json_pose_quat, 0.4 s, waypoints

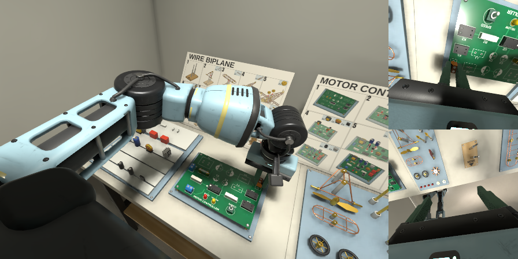R 413 -384 324, 0 0 -100, 0 -100 0, 110. L 516 28 41, 0 0 -100, -1 100 0, 13. Base. Head 31 41. Camera 172 44 492, 64 39 -66, 52 -85 0
{"right": {"position": [0.413, -0.384, 0.324], "rotation": [0.000, -1.000, 0.000, -0.001], "gripper": 0.110}, "left": {"position": [0.516, 0.028, 0.041], "rotation": [0.001, -0.005, 1.000, 0.002], "gripper": 0.013}, "base": [0.000, 0.000, 0.000], "head": [0.548, 0.720]}

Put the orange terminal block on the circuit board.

{"left": {"position": [0.517, 0.028, 0.031], "gripper": 0.008}}
